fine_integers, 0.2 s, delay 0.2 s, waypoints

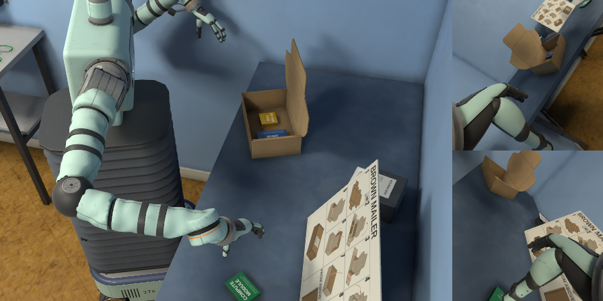R 342 -553 116, 5 3 -100, 86 50 6, 81, tips 13 -10 103, 18 89 104, 3 90 105. L 339 332 151, 11 -8 -99, -81 58 -14, 81, tips 13 10 103, 18 -88 105, 4 -89 106. Base. Camera 276 -1290 1173, 4 71 -70, 99 -10 -4
34242,-55258,11608,15577,26980,824,8060,1260,-1038,10328,1763,8909,10418,309,8990,10513,33923,33245,15099,-14065,27301,-1833,8060,1286,1023,10315,1770,-8757,10476,358,-8914,10553,0,0,0

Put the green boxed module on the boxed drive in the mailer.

33720,-61695,7113,15307,27397,-6,8060,1247,-1061,10333,1755,8919,10458,313,9008,10510,33895,33232,15122,-14066,27299,-1830,8060,1294,995,10381,1771,-8837,10467,364,-8935,10550,-1,0,0
